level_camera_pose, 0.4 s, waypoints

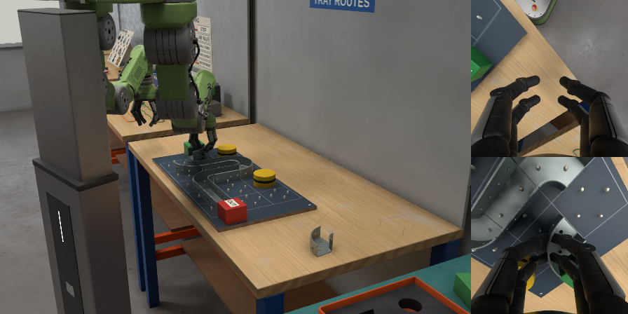R -130 599 1760, -3 100 1, -95 -3 31, 0, tips 18 -6 146, 18 6 146, -18 6 146, -18 -7 146. L -356 529 1916, 0 100 0, -96 0 29, 30, tips 18 23 146, 18 -23 147, -18 -23 147, -18 23 147. Base. Camera 1475, -1 34 94, 100 2 0
R468650690497600501405497531000t500500500i500500500m500500500r500500500 L411632729500600500404500529030t500500500i500500500m500500500r500500500 B500500500

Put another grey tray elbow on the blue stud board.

Rt500520489i500471482m500469481r500529482
